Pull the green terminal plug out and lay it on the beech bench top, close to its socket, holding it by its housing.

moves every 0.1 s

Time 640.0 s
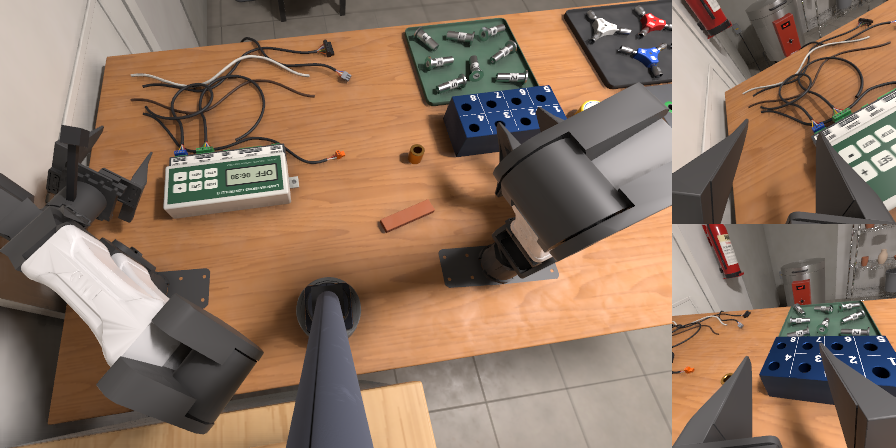C566 R574614349461517591592497540075 L413617340508540591582550471075

hold
L500500500500502502500
L501500500499506506496
L502500500498511511500
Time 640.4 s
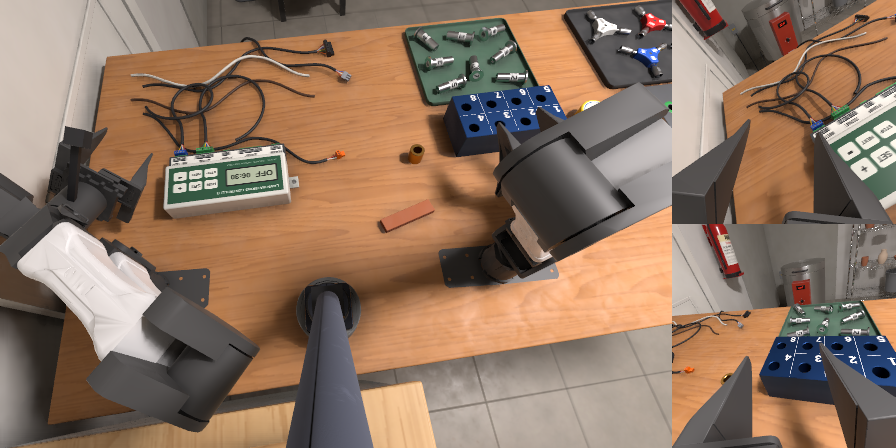C566 R574614349461517591592497540075 L413618340510542590579552467071

L502497501497515515500
L502496502497517517500
L503496502498518517496
L504497502498519517500
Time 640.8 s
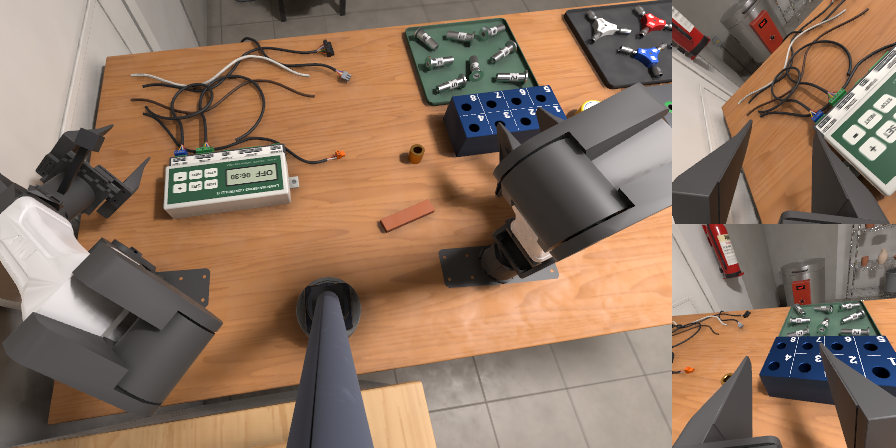C566 R574614349461517591592497540075 L413618340515546587561565455067

R500500500 L500500500500500499500
hold
hold
hold
hold
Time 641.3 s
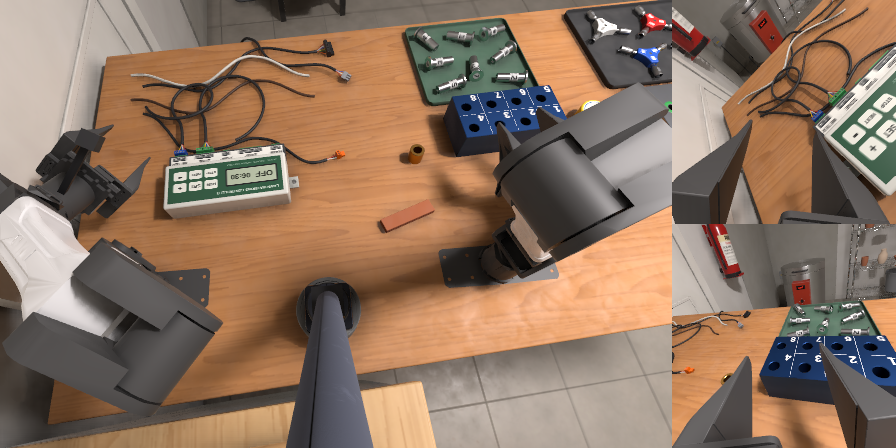C566 R574614349461517591592497540075 L413618340515546587562564455067

L513499501502504500500
L527499502504508501497
L540499502505513505500
L544500501504515509500
